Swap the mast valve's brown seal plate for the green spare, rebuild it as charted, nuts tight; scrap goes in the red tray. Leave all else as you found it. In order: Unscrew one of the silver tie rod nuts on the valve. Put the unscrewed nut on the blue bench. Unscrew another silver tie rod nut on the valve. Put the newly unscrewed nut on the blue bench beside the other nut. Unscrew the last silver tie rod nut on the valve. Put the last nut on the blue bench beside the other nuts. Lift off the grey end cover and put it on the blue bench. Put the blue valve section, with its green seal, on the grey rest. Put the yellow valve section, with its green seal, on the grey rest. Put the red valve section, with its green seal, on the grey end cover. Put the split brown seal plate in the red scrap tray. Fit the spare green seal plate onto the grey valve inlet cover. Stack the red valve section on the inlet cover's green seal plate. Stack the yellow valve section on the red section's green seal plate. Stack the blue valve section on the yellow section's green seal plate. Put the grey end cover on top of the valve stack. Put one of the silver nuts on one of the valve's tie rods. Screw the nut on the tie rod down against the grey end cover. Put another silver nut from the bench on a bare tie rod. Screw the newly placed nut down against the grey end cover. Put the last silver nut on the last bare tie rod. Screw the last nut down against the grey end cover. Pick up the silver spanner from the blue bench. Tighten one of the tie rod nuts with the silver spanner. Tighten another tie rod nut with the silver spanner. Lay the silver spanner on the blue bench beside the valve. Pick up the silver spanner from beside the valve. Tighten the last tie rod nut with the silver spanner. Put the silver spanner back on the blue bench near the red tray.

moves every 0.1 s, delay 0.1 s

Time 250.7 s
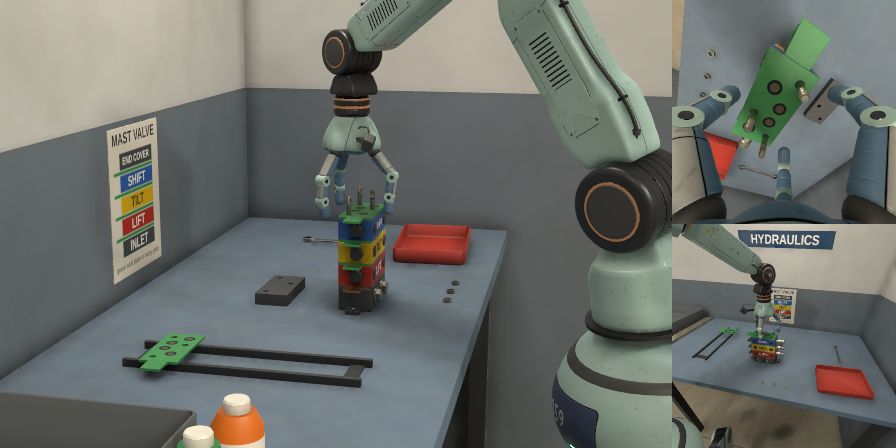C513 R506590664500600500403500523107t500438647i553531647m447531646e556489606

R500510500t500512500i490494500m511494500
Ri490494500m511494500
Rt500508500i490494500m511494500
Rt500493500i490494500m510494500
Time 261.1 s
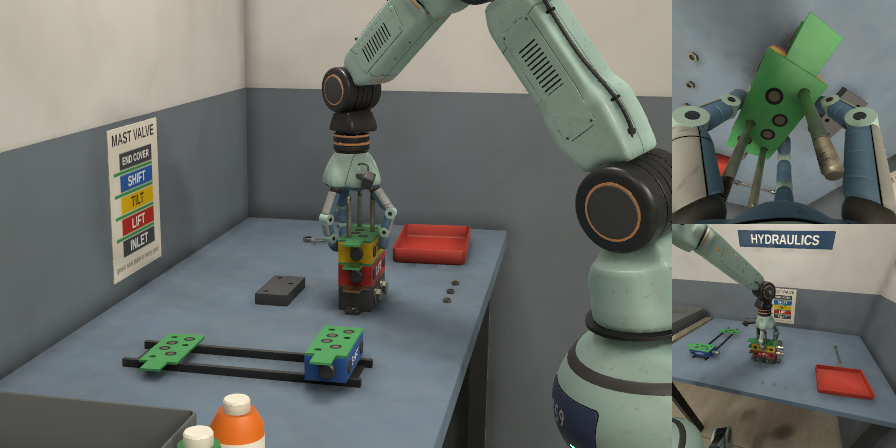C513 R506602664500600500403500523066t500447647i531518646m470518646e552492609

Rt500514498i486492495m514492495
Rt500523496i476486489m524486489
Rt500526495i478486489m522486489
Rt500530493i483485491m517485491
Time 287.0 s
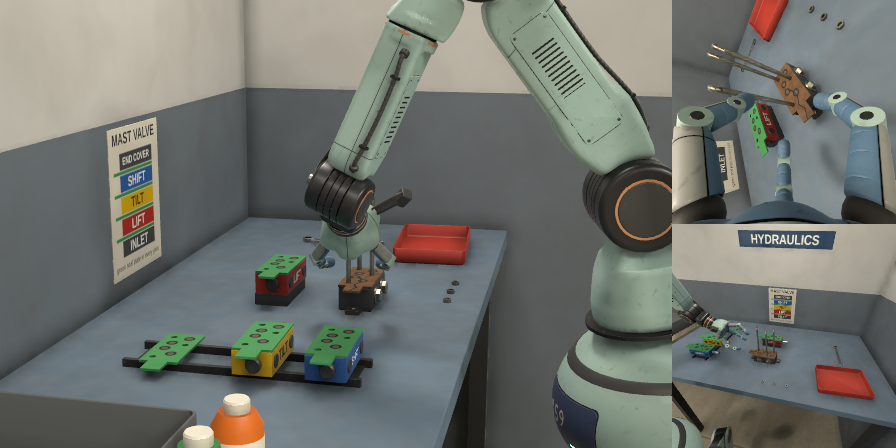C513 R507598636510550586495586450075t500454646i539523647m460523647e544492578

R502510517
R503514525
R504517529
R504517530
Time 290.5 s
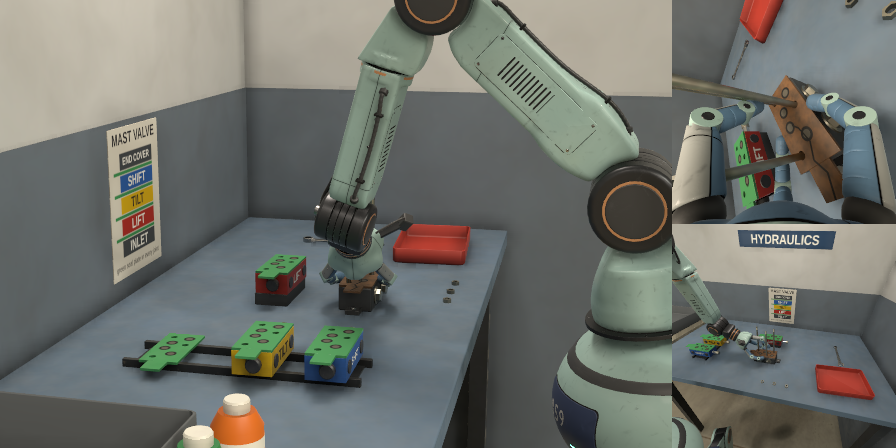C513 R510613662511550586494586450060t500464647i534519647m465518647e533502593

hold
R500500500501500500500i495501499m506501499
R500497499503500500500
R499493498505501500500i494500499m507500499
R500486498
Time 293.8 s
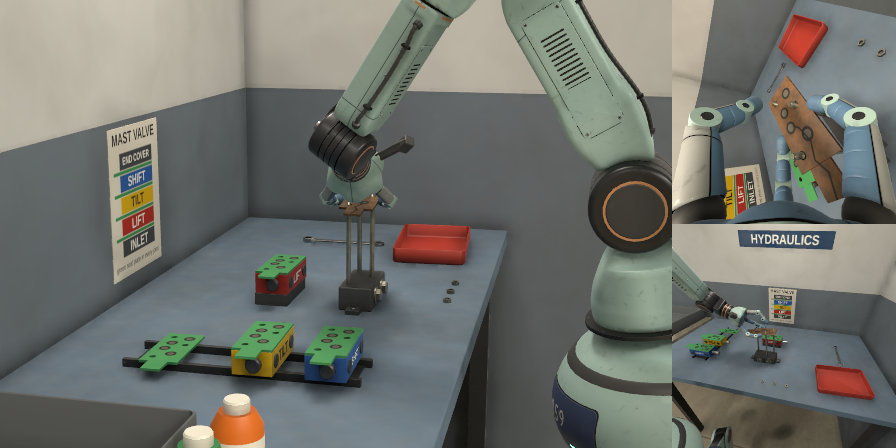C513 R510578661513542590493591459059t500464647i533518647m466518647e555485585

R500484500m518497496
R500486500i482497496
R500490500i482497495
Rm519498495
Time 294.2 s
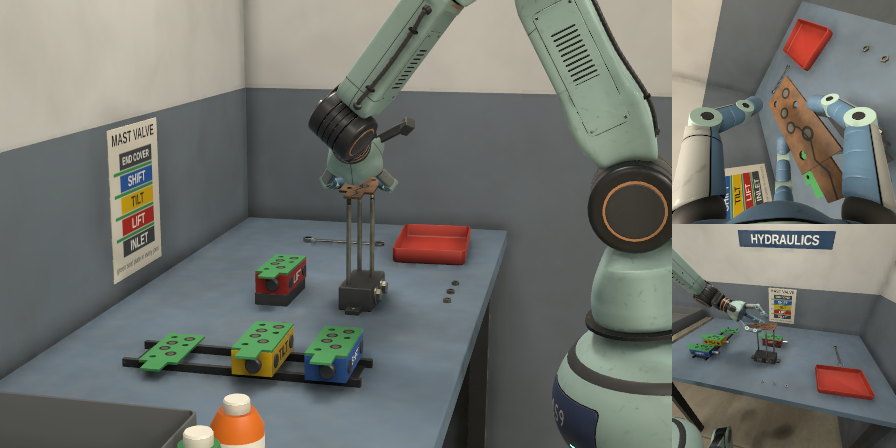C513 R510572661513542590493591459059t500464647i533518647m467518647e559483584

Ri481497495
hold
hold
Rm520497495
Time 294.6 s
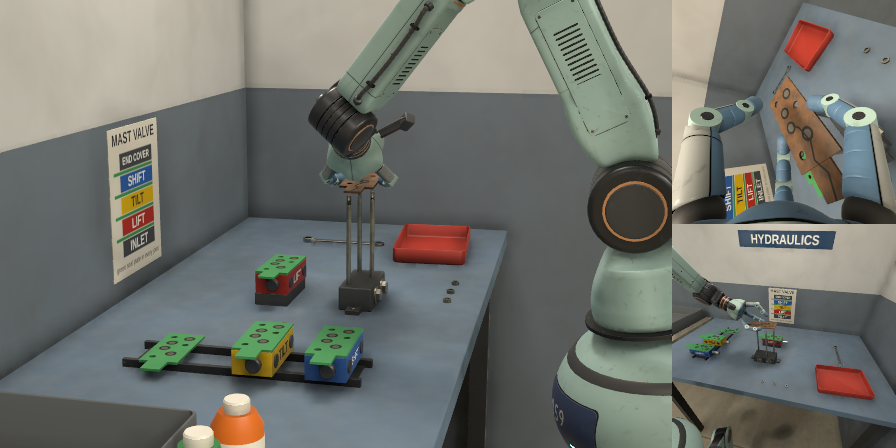C513 R510571661513542590493591459059t500464647i533518647m467519647e559483584

Ri480497495
R501499504499500500500
R505499512498501500500m520497494
R510500522497501500500i479497494m521497494
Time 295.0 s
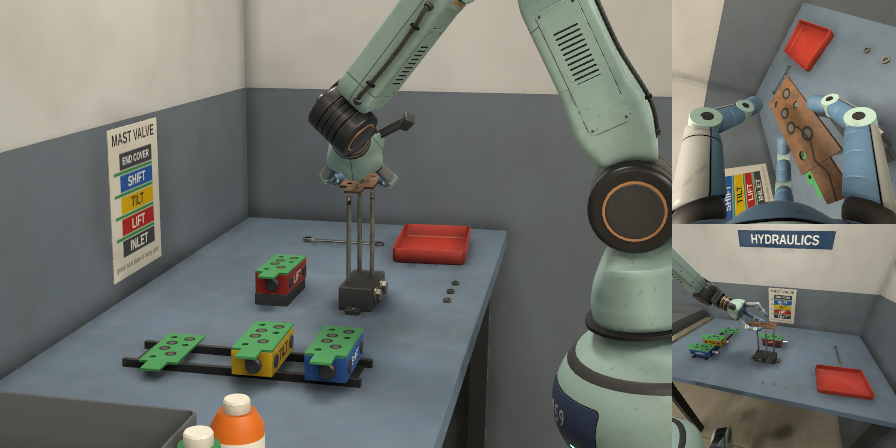C513 R511571663513542590493591458059t500464647i533518647m467518647e560483585

R514500534496501501500
R518499543495501501500
R521499548494501501500m521497494
R521499549494501501500i478497494
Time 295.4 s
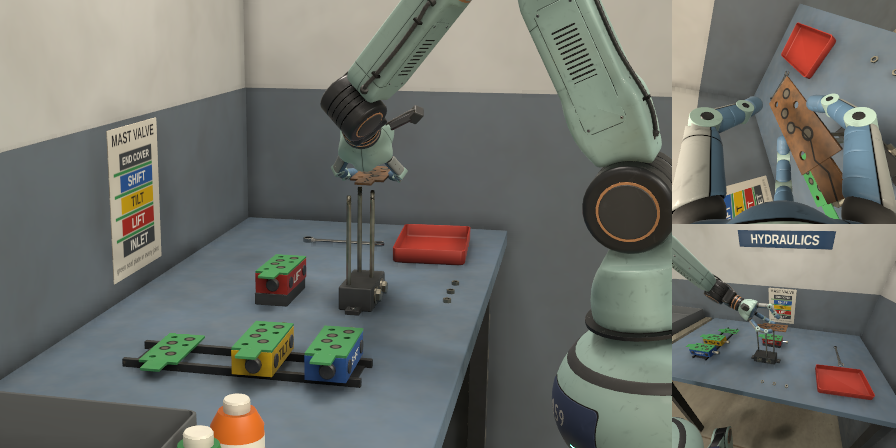C513 R517571679515549586491587452059t500464647i533518647m467518647e562482590

R522499550494501501500m522497494
R522500551494501502500
R521500550494501502500i477497494
R521504550494501501500m522497493
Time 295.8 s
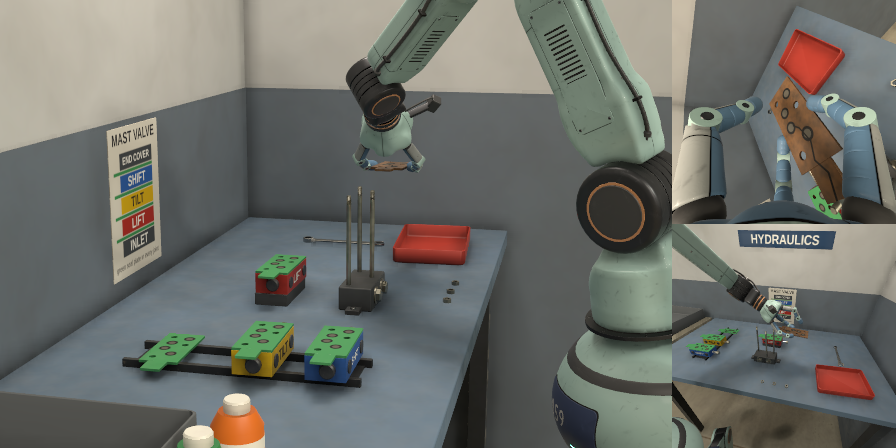C513 R526571701515557581488582444059t500464647i533518647m467518647e562484599

R521510549494501501500i477497493m523497493
R520517548494501501500
R518524544495501501500i476497493
R518531541495501501500m523497493
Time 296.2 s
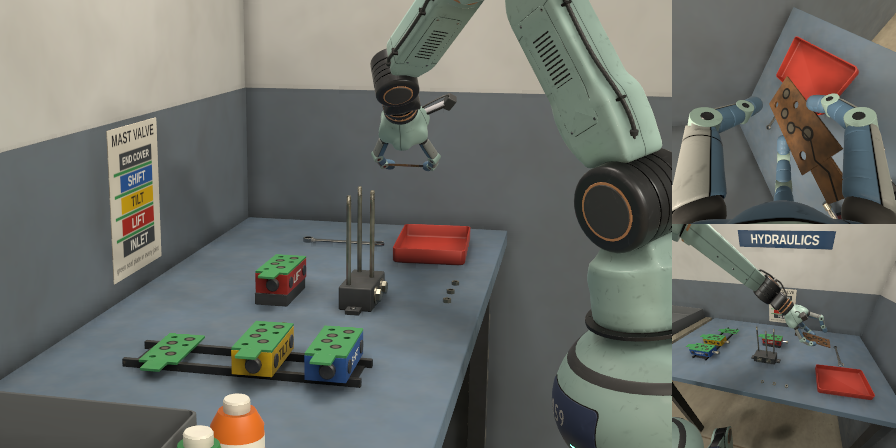C513 R535577722516565575486576437059t500464647i533518647m467518647e560490614

R516535538495501501500
R515537537496501502500m524497493
R515538537496501502500i475497493
R516538536496501501500
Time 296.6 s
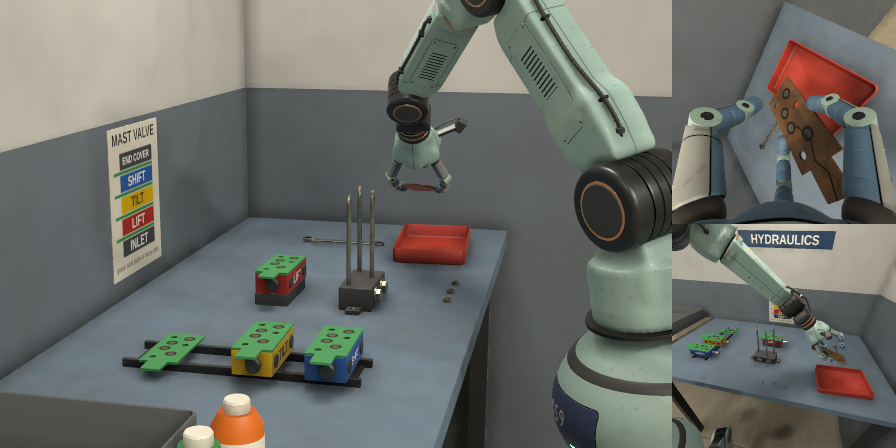C513 R542592739516570569484571432058t500464647i533518647m467518647e558501632

R515538536496501501500
R513536531496500501500i475497492
R510533524497500501500i474497492m525497492
R506528515
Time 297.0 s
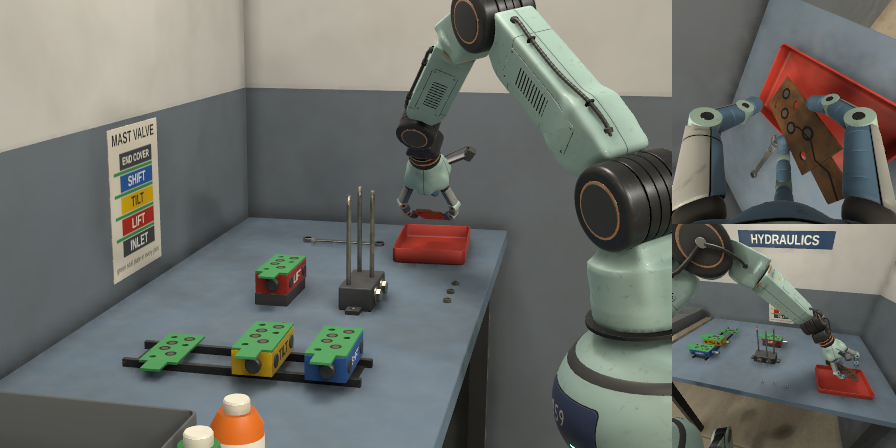C513 R548609754516575564482566427059t500464647i533519647m467518647e559514646

R503525507
R500520502500500500500
R499516500i473497492
R500512500t500490500i481502494m517502495
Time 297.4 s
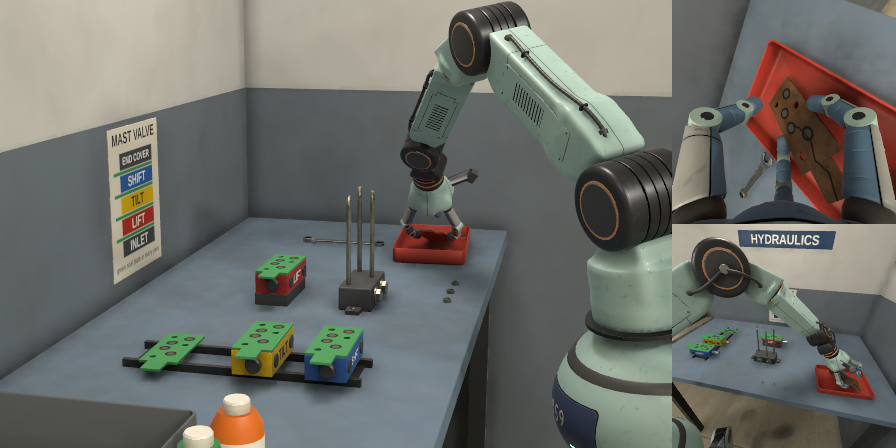C513 R549619757516575564482566427059t500464647i533519647m467518647e559520650

R500505500i483503494m516503495
Ri484502495m515503495
Ri486502496m515503496
Ri487501497m513502497
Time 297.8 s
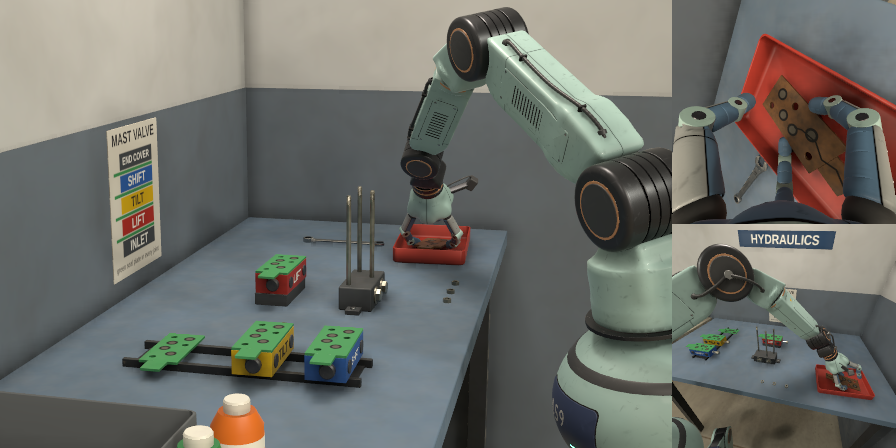C513 R549621757516575564482566427068t500455647i533522646m466522646e558521651

Ri488501497
Ri489501498m511501498
Ri491501498m510501498
Ri492501498m509502498
Ri493501499m508502499
Ri494501499m507502499
Ri495502500m506502500
Ri496502500m505502500
Ri498502500m503502500
Ri498502500m502502500
Ri499502501m501502501
Ri500502501m500502501
Ri501502501m499502501
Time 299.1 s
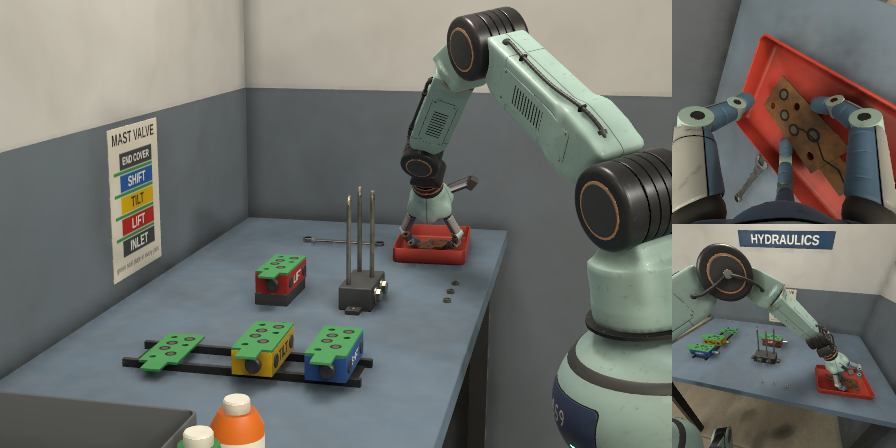C513 R549620756516575564482566427070t500454647i535523646m465523646e558521650

R500502500i502502501m498502501
Ri503502501m497502501
Ri504502501
Ri505502500m496503500
Ri505503500m495503500
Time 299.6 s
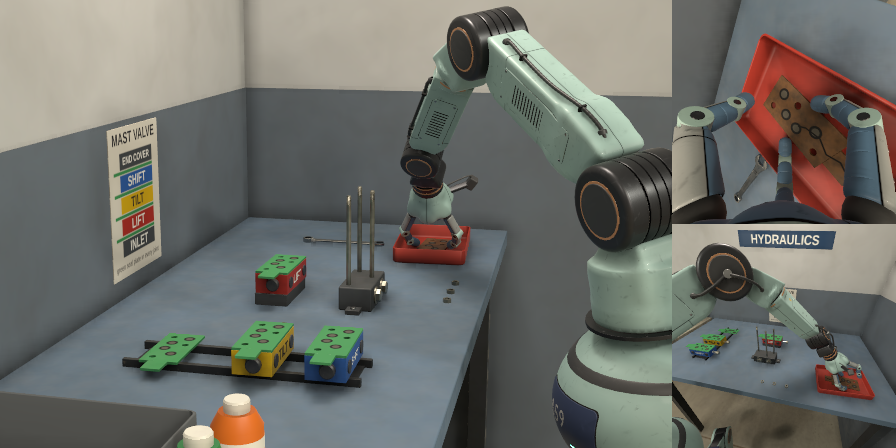C513 R549620756516575564482566427070t500454647i536522647m465522647e558521650

Ri505503500m494503500
Ri505503501
Ri505503501m495503501
Rm495503501
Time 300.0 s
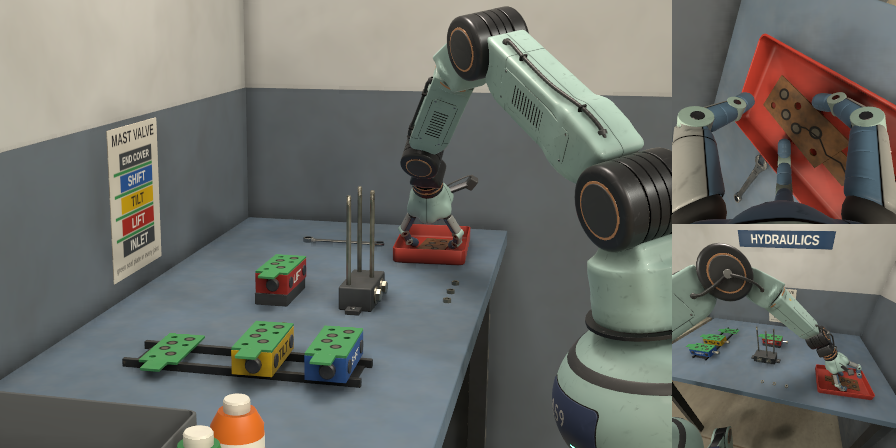C513 R549620756516575564482566427075t500454647i540522647m460522647e558521650

hold
Ri504504500m496504500
R500498501
R500489501
R499474499
R497459494i498499500m502498500
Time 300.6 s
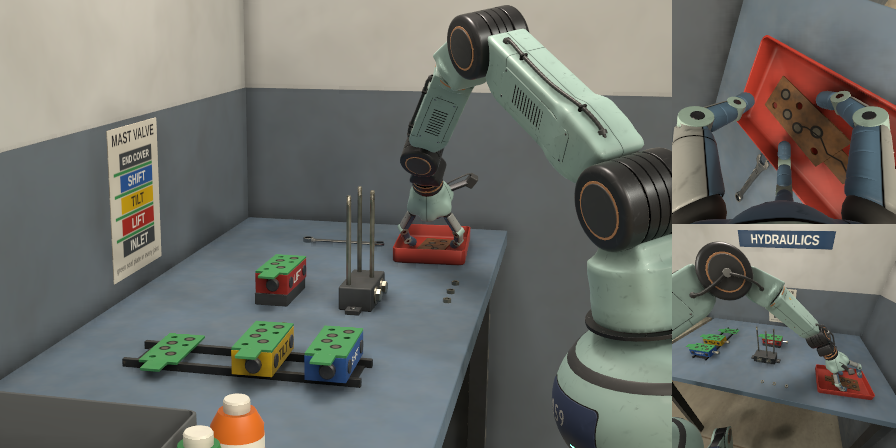C513 R549617757516576564482566427081t500454647i543525647m457526647e559517649

R493450488501500500500i497498500
R487447481m503497500
R483447475501499499500i498498500
R481446472502499499500
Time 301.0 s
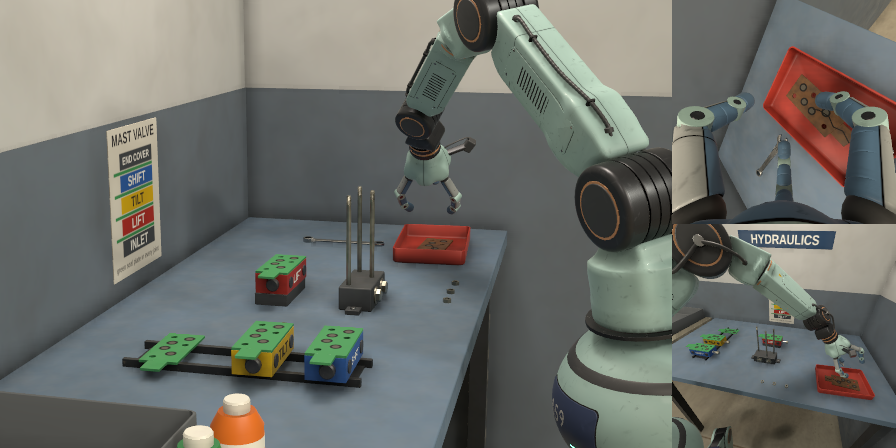C513 R545595750515575565482567428077t500454647i541524647m459523647e560504636

R479449469
R477456465501500500500
R473465460502499499500
R468475453502499499500
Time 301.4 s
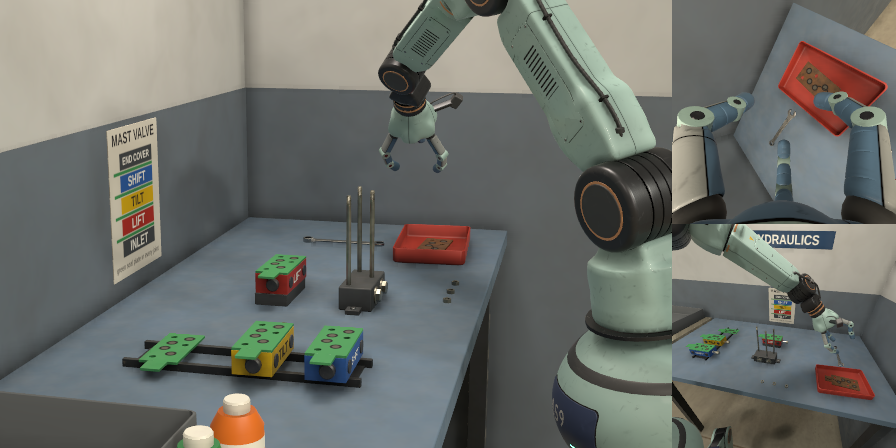C513 R535574735515572567483569429076t500454647i540523647m460523647e560492619

R466487450502499499500
R464495448503498499500
R465501448503499499500
R465503447502499500500
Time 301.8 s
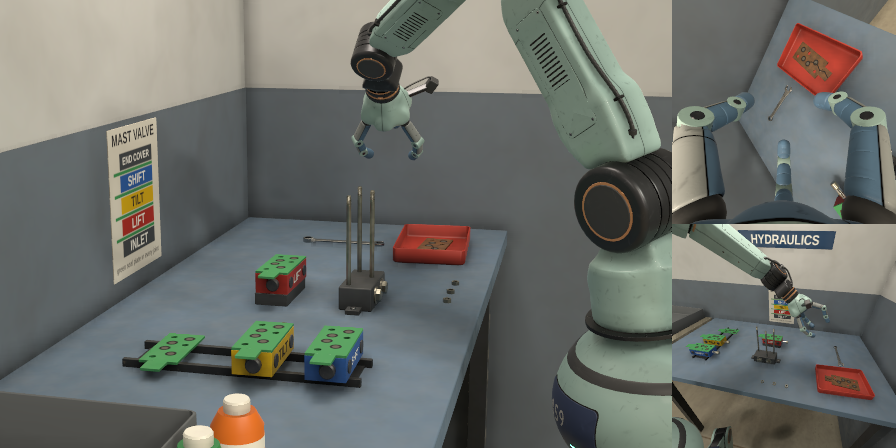C513 R521569712514569571486572432076t500454647i540523647m460523647e558487604

R465503448502499500500
R464503447502499499500
R465503449502498499500
R465503449502498500500
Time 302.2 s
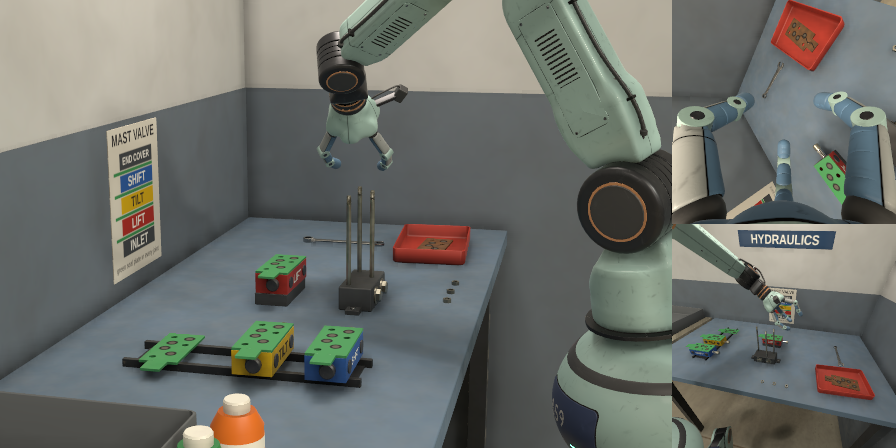C513 R506570689514566574488575435076t500454647i540523647m460523647e556486595

R466503448503499500500
R465503447503499499500
R464503448502499499500
R464504448502499499500
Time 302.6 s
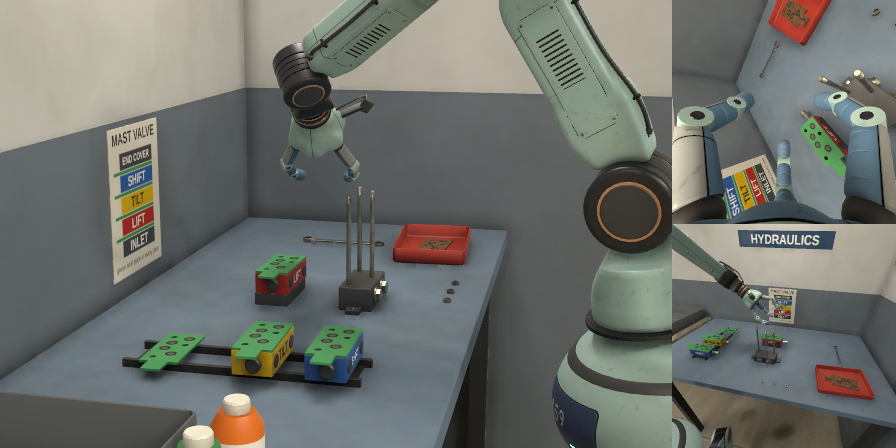C513 R491571665513562577490578439076t500454647i540523647m460523647e551488588

R466507449502498499500
R466510448502498500500
R466514449503499500500
R466518451503499500500
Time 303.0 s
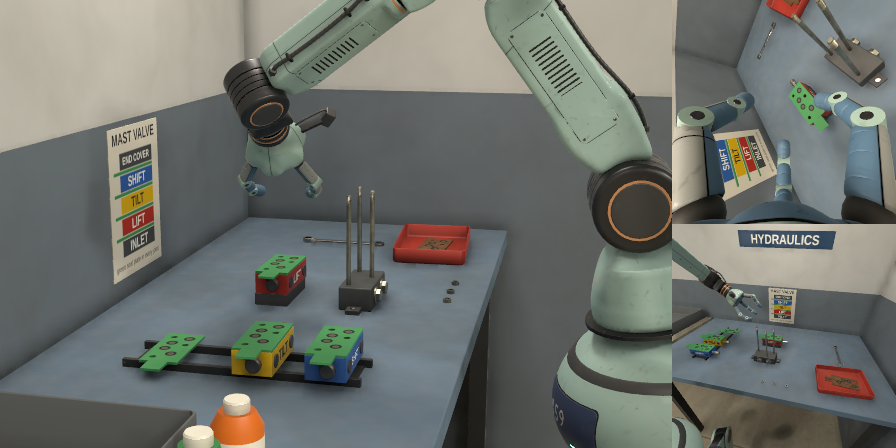C513 R476574642511559580491581442076t500454647i540523647m460523647e541494581

R467523452502499500500
R469527453502499500500
R469530453502498500500
R470531455502498499500
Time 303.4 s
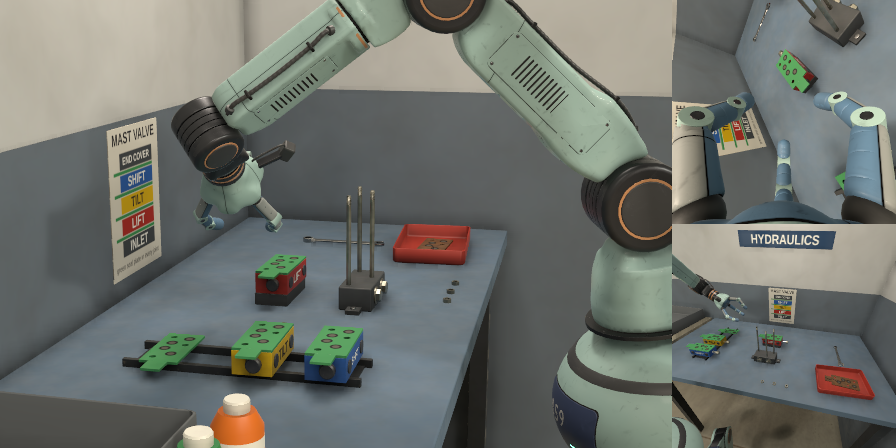C513 R462584620510555583493583445076t500454647i540523647m460523647e528506572

R470533455502498499500
R470534456503499500500
R472532458503499501500
R474529461502498500500
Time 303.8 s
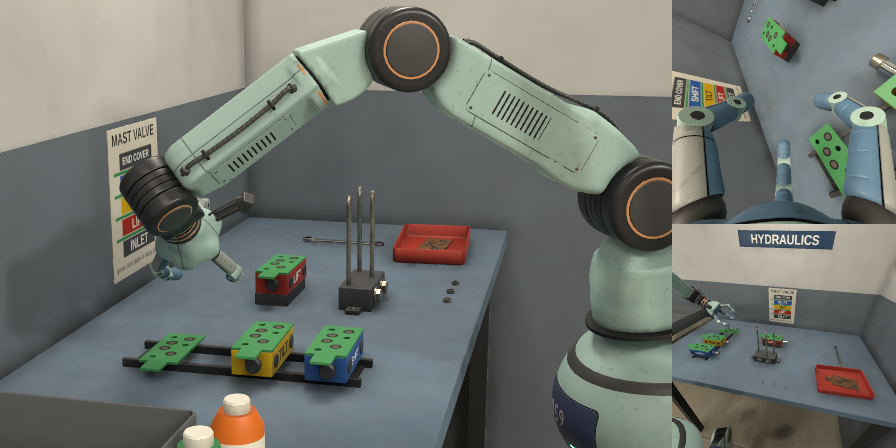C513 R449598600510552585494586449076t500454647i540523647m460523647e516527562

R479523468
R485517477501499500500
R491510487
hold
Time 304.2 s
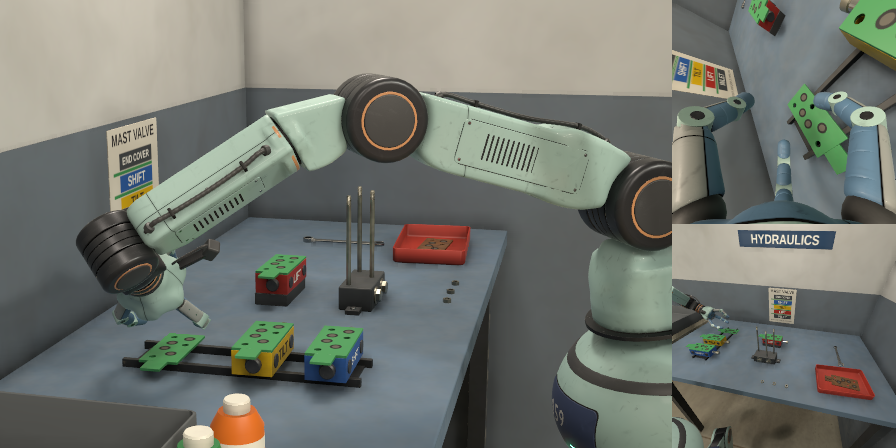C513 R441608587509550586495587450076t500454647i540523647m460523647e512542556

hold
hold
hold
R500505504
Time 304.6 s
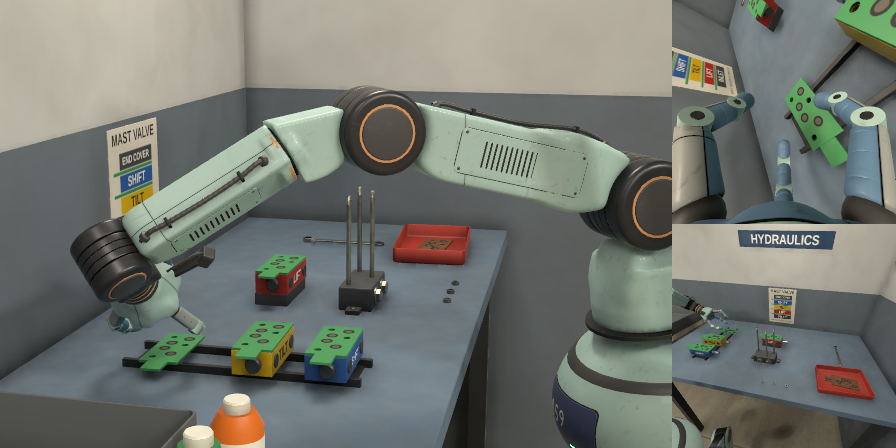C513 R441608586508550586495587450076t500454647i540523647m460523647e512542556

R501510509
R502514512
R502516513
R501516510
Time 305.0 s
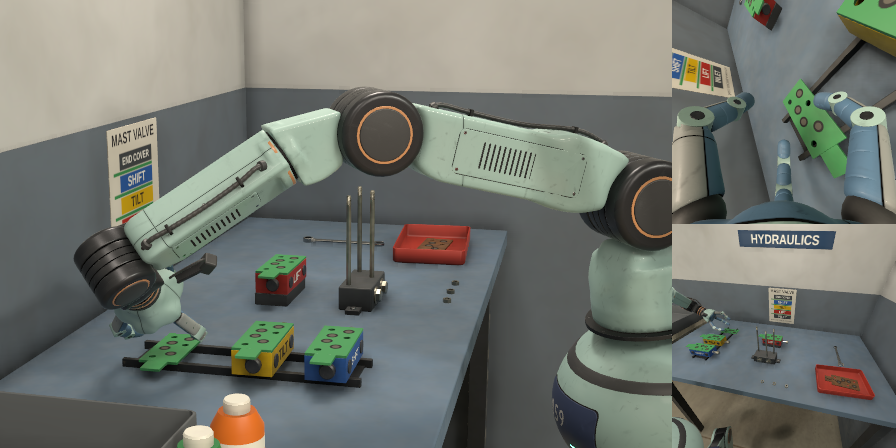C513 R441613590508550586495587450076t500454647i540523647m460523647e511543558

R501514505
R500512501
R500510500
hold
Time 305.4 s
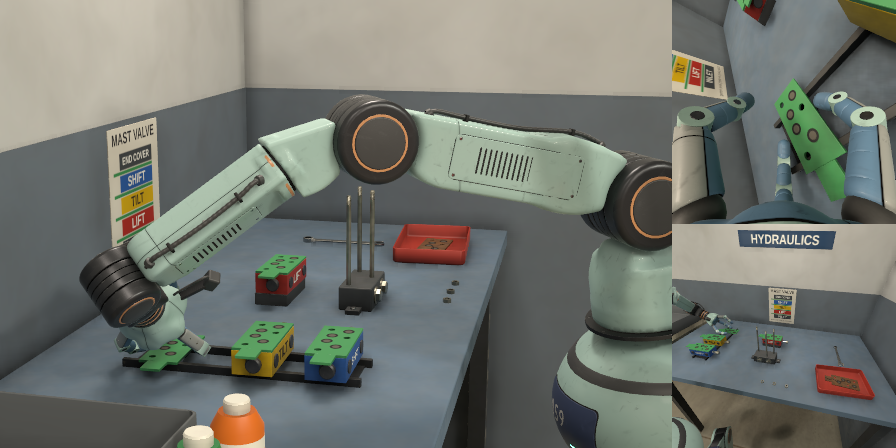C513 R441619592508550586495587450076t500454647i540523647m460523647e510546558

hold
Rm500501500
R500501500
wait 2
R500501500t500503500i497498500m504499500
R500502500t500507499i492495499m508496499
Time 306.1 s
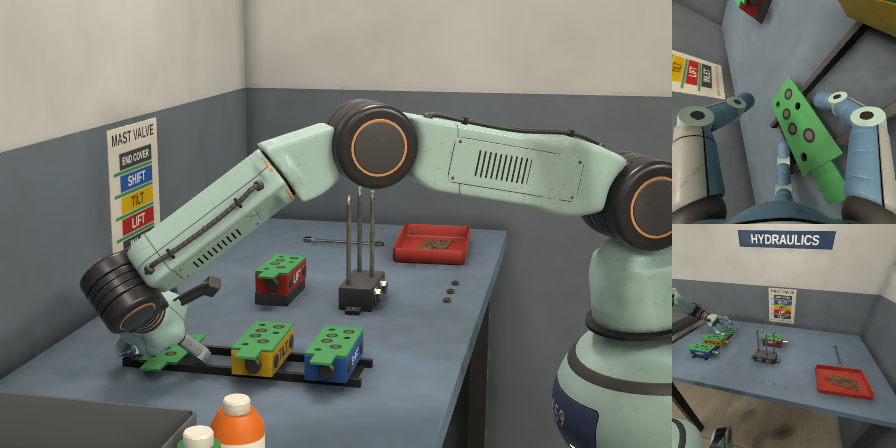C513 R442620592508550586495586450076t500454647i540523647m460522647e510546558

R500502500t500511498i487492497m514493497
Rt500514497i483491496m517491496
Rt500510498
Rt500508499i484493496m516494496
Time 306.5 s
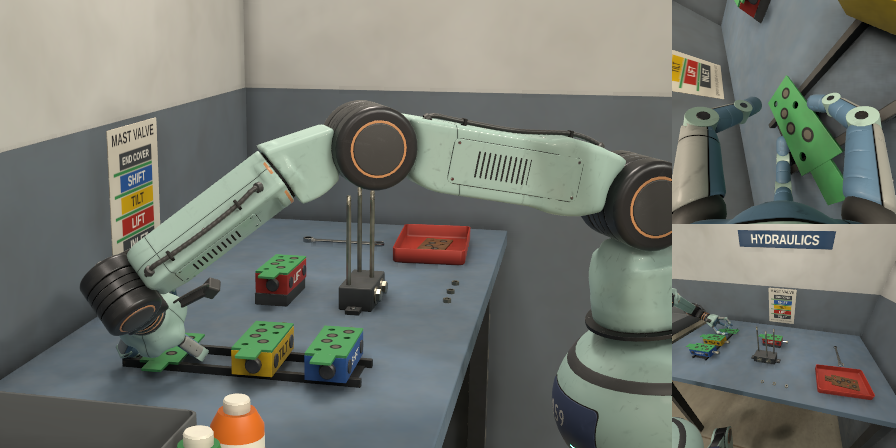C513 R442620592508550586495587450055t500468644i534516646m467516645e510547558

Rt500494503i498503501m502503501
hold
Ri497504501m502504501
Ri495502500m504503500
